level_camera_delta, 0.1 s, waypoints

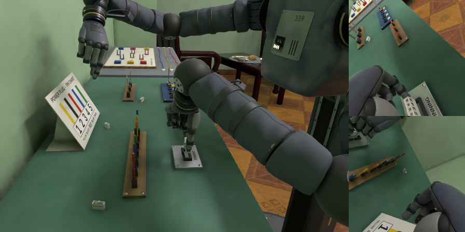R -217 189 731, -23 97 -11, 41 0 -91, 10, tips 15 29 125, 15 64 126, 6 44 74, -10 40 66, -21 39 60. L 44 328 608, 0 100 0, 10 0 -99, 24, tips 15 -20 125, 15 -71 125, 6 -45 63, -10 -42 56, -22 -42 51. Base. Camera 383, 1 39 92, 100 -3 0

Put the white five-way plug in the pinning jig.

R501500500500500500501i500501500m500500501r500500501l500500501 L500506500500500500485t501486497i502514496m500500500r500500500l501501501 B500500500
